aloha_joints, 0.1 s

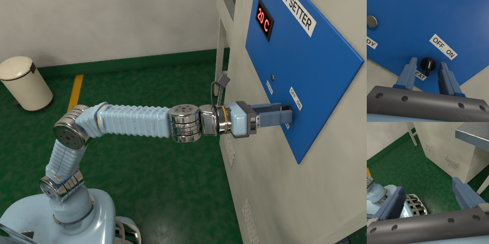R joints 8 -14 -14 95 35 88 100, 379 -295 845, 37 75 -55, 85 -51 -11, 94. L joints -34 29 -13 59 -77 23 -87, 745 100 1000, 100 0 0, 0 -87 50, 44. Torso joints 173. Camera 502 -254 1448, 3 63 -78, 99 -11 -5
[-0.593, 0.514, -0.235, 1.025, -1.348, 0.393, -1.513, 0.47, 0.143, -0.247, -0.243, 1.666, 0.607, 1.532, 1.737, 1.00, 0.173]

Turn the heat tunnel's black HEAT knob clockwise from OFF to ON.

[-0.591, 0.515, -0.233, 1.023, -1.343, 0.394, -1.511, 0.04, 0.143, -0.247, -0.243, 1.665, 0.607, 1.532, 1.737, 1.00, 0.173]
